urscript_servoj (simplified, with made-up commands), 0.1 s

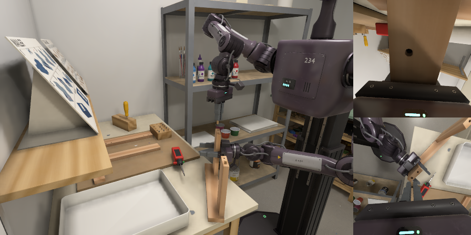R joints 129 34 -118 121 -69 24 64, 401 -122 278, 0 0 -100, 94 34 0, 6. L joints 15 12 -82 87 51 -4 20, 461 -138 131, 88 -47 2, 47 88 -1, 59. Torso joints 785. Base. Camera 861 525 574, -36 -86 -36, -92 39 -1
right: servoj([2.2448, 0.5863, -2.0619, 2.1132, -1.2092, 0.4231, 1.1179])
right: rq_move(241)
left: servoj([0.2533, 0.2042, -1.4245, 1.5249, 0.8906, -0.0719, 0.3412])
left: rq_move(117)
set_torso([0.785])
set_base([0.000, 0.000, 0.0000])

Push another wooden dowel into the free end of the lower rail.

right: servoj([2.2417, 0.5848, -2.0628, 2.1133, -1.2076, 0.4195, 1.1193])
right: rq_move(255)
left: servoj([0.2539, 0.2057, -1.4243, 1.5274, 0.8888, -0.0743, 0.3409])
left: rq_move(141)
set_base([0.000, 0.000, -0.0001])
